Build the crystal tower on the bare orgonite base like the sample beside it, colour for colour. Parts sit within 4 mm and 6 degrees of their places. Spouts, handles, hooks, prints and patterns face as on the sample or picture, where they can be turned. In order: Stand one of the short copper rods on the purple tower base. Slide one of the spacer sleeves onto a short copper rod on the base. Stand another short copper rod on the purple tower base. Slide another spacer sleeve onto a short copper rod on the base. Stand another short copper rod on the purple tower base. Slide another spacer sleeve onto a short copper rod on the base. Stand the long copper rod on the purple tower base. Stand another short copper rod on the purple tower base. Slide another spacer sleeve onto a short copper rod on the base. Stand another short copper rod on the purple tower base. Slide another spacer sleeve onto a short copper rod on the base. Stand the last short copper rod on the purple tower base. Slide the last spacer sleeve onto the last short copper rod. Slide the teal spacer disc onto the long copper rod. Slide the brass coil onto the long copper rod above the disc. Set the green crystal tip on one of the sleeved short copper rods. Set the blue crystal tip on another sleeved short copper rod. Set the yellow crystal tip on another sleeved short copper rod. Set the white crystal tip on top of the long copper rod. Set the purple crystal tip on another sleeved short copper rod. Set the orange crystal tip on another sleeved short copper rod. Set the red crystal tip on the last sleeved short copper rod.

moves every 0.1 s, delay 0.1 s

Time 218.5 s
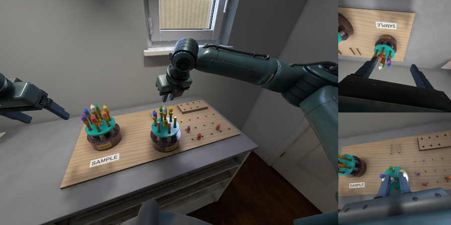C537 R501562358477585548590500543022e584530313 L411556318492589545402500483090e369545247 E492536

R537531520500495500500
R534534519500495500500
R530538516500496500500e522518488
R525544514500497500500e517517490
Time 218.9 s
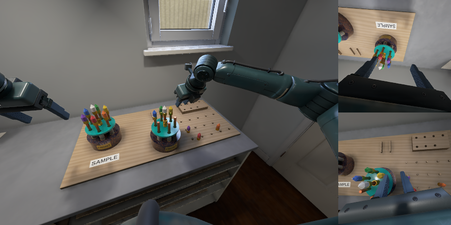C537 R516575366474585546587500550031e597539308 L410556317492589545402500483090e369545247 E492536

R519547510500498500500
R513548507500498500500
R508545504
R504536501
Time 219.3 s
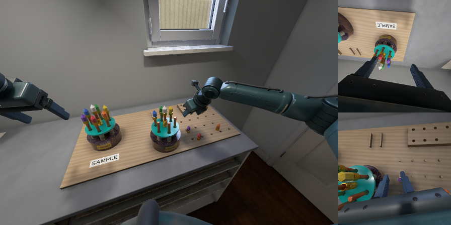C537 R525596371472585545585500553031e602549304 L410556317492589544402500482090e369545247 E492536

R501525500
R500512500
hold
R500500500
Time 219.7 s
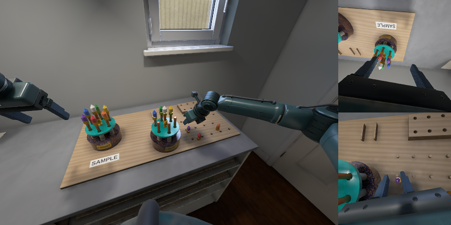C537 R526605371472585545585500553031e602552304 L410556317492589544402500482090e369544247 E492536

R500500500
R500501500
R502505499500499500500
R504510497
R504516497500499500500
R502519499500499501500
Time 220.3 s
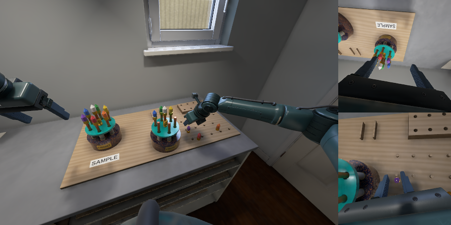C537 R527608371472585545584500554031e603553303 L410556317492589544402500482090e369545247 E492536

R501518500
R500515500
R500508500
hold
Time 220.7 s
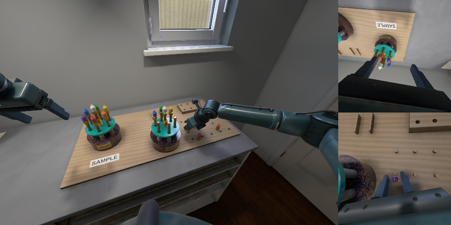C537 R527615371471585545584500555031e603556303 L410556317492589544402500482090e369545247 E492536

hold
R500500500500500500482
hold
hold
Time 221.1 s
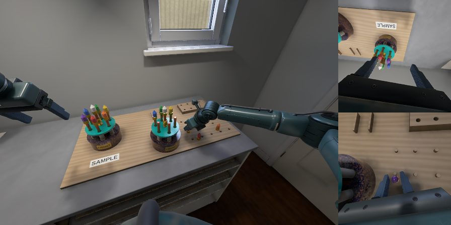C537 R527615371471585545584500555025e603556303 L410556317492589544402500482090e369545247 E492536

hold
hold
hold
R500491500500500500493
R500481500500500500504
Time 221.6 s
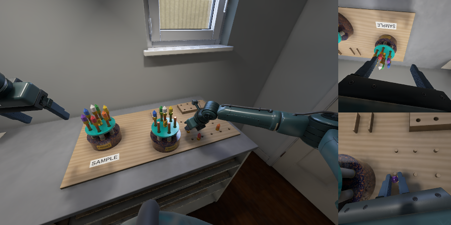C537 R527615371471585544584500555018e603556303 L410556317492589544402500482090e369545247 E492536

R499468500
R498459498500499499500e501480502
R494452495500498499500e501476502
R491450493500497500500
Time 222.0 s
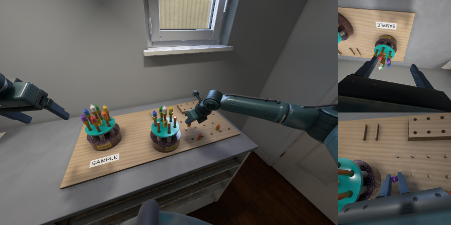C537 R527601370471585545583500555018e604551303 L410556317492589544402500482090e369545247 E492536

R487451489499496500500
R482453485499495500500
R476458481500493500500
R472463477500491500500
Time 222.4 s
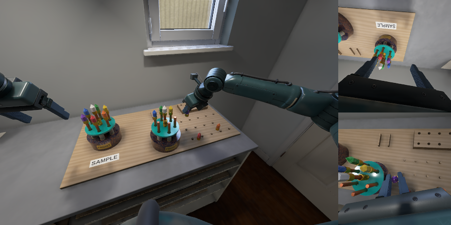C537 R520580365468585542580500560018e603542304 L410556317492589544402500482090e369544247 E492536

R468470473500490500500
R465475471500489500500
R463478469500489500500e483486509
R462482469500488500500e479487510
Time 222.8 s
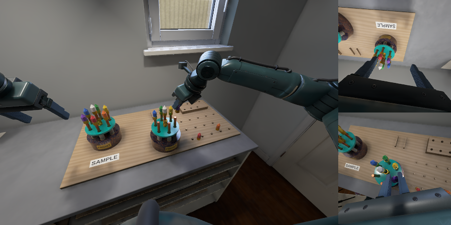C537 R507568353462585537570500572018e597537307 L410556317492589544402500482090e369544247 E492536

R466497472500489500500e482495509
R472512476500491501500e485505508
R483520485500495501500e492509505
R493520494e497508502
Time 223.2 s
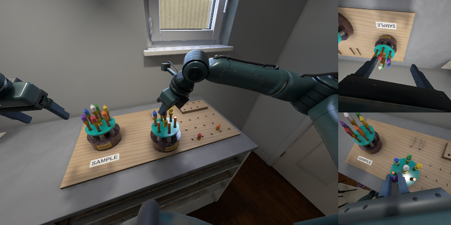C537 R493568342457585532559500581018e590534311 L411556317492589545402500483090e369545247 E492536

R499513499 L500500500
hold
hold
hold
R496501504
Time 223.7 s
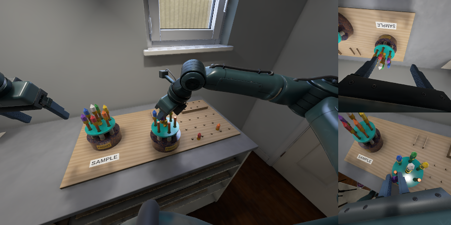C537 R493572341457585531559500581018e589536311 L410556317492589544402500482090e369544247 E492536

R491502507
R488504509500499500500
R490505508
R494506505
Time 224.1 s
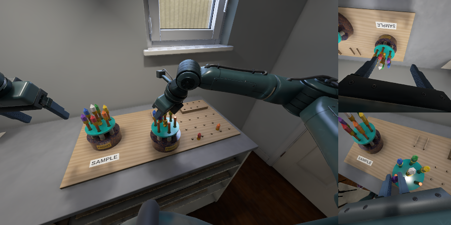C537 R490573344457585531558500581018e586537313 L410556317492589544402500482090e369544247 E492536

R498507502
R500508500
R500509499
R500510499
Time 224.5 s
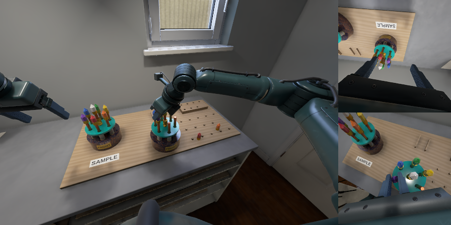C537 R488576345456584531558500582018e585539313 L410556318492589545402500483090e369544247 E492536

R501511499
R501509499
R500505500
R500505500
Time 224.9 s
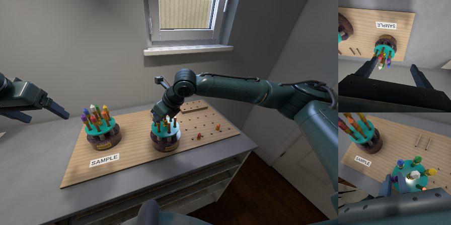C537 R488579345456584532558500581018e585540313 L410556318492589545402500483090e369544247 E492536

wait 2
R500502500
R500500500
hold
R500499500499500500510
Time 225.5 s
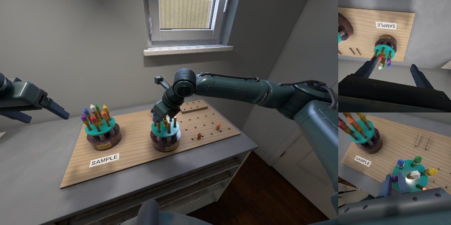C537 R488579345456584531558500581018e585540313 L410556317492589544402500482090e369544247 E492536

R500499500499500500505
hold
hold
hold
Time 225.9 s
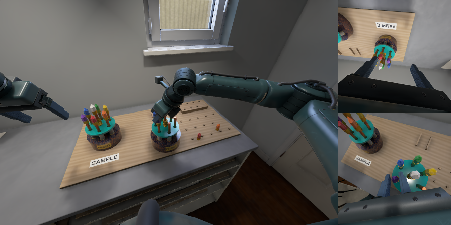C537 R488579345456585530558501581023e585539313 L410556317492589544402500482090e369544247 E492536

hold
R500491500
R501481501
R503468502501501500500
R509463503500502500500
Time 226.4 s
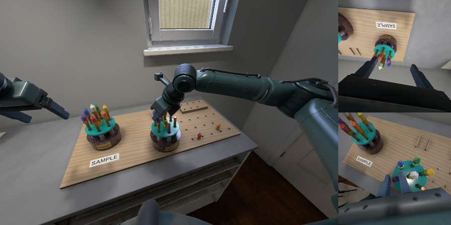C537 R488575345456585531558501581023e585538313 L410556318492589544402500482090e369544247 E492536

R524474509500505499500
R539495516500509499509e526497488
R546513518500510500500e534506484
R546522518500510500500e533511483
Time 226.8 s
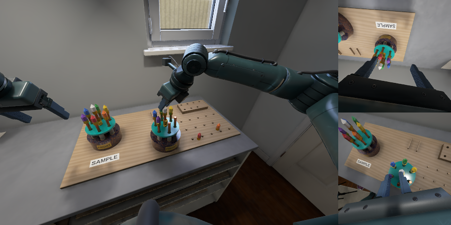C537 R497565348459585534564500577028e590534311 L410556318492589545402500483090e369544247 E492536

R545527517500510500500e529513483
R545527517500511500500
R545526517500511500500
R546526517500510500500
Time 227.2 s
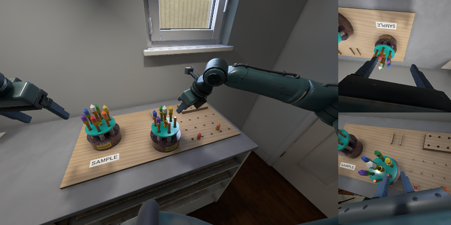C537 R517575356464585540575500567032e603539303 L410556318492589545402500483090e369544247 E492536

R545526518500510500500
R545526518500510500500
R545526517500511499500
R546526517500511499500
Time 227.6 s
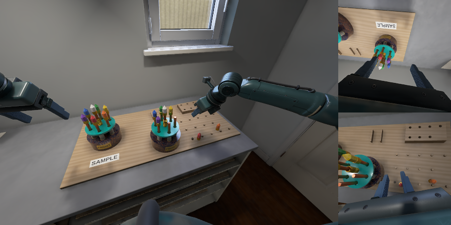C537 R536586363470585544584501555032e612544295 L410556318492589545402500483090e369544247 E492536

R545526517500510500500
R545526517500510500500
R544524516500510500500e508502490
R540522515500509500500
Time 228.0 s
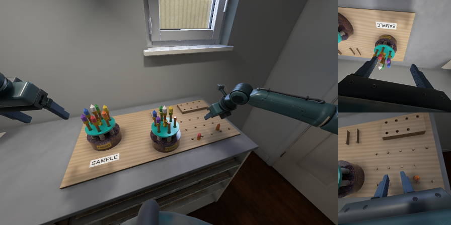C537 R555597370478585548591500541032e618548289 L410556317492589544402500482090e369544247 E492536

R532517512500507500500
R522513507500505499500
R511506504
R503502501500501500500
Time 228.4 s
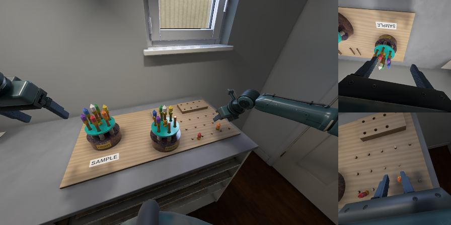C537 R569604375483585550595500532032e620548287 L410556317492589544402500482090e369544247 E492536

R500500500
hold
R500501500
R502505499500501500500
R503510498
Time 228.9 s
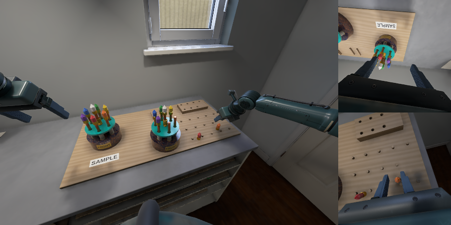C537 R570605376484585550595500531032e620549286 L410556318492589544402500482090e369544247 E492536

R503516498500501500500
R502519499
R501518500
R500514500
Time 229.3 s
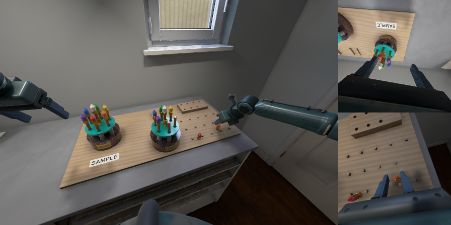C537 R571611375484585550596500530032e620550286 L410556318492589544402500482090e369544247 E492536

R500508499
hold
R500500500
R500500500500500500479
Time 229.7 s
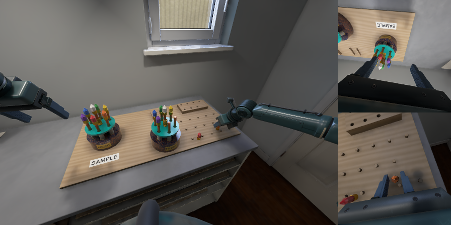C537 R571614375484585551596500530032e619551286 L410556318492589544402500482090e369544247 E492536

hold
hold
hold
hold
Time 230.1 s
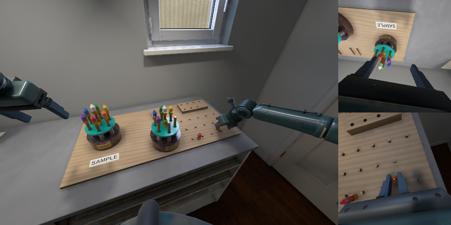C537 R571614375484585551596500530015e619551286 L410556317492589544402500482090e369544247 E492536

hold
R500500500500500500494
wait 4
R500492500
R498482500
R491471497
R483466493
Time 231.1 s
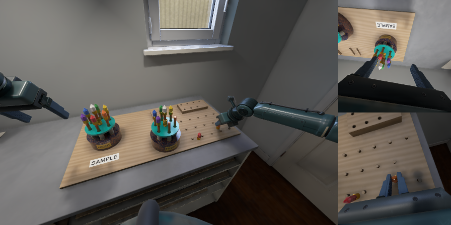C537 R571611375484585551596500530015e620550286 L410556317492589544402500482090e369544247 E492536

R472467488500498500500
R462473484500497500500
R457476482500497500500
R457478481500498500500e488491515
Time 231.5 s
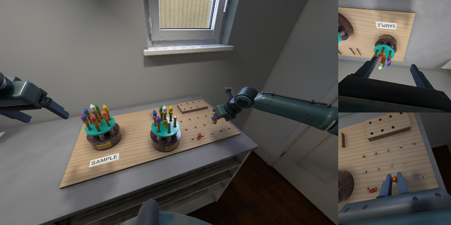C537 R560598370483585550595500532015e619547287 L410556318492589544402500482090e369544247 E492536

R457477481500498500500
R456478481500497500500
R456479481500497500500
R457477482500497500500
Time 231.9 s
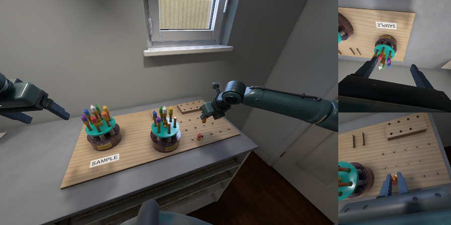C537 R542590362482585550594500535015e614545294 L410557318492589545402500482090e369545247 E492536

R457477482500497500500
R457477481e474486521
R459479482500498500500
R462481484500497500500
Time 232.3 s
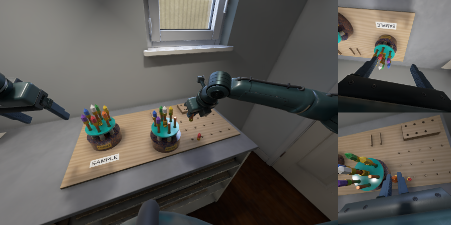C537 R523580354480585549592500538015e604541303 L410556317492589544402500482090e369544247 E492536

R471485487
R480489491
R489494495
hold
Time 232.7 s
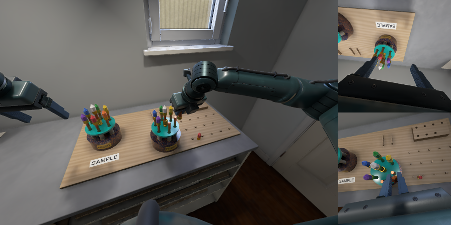C537 R511573349479585549591500541015e595536308 L410556318492589545402500482090e369544247 E492536

hold
hold
hold
R498501506
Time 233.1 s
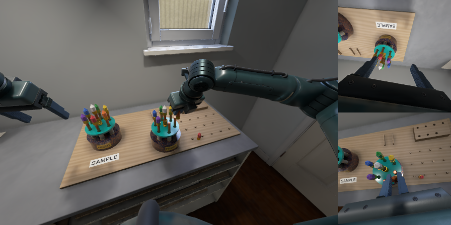C537 R509572348478585549591500541015e594536309 L410556318492589544402500483090e369544247 E492536

R496503511
R494504512
R494505511
R497506507
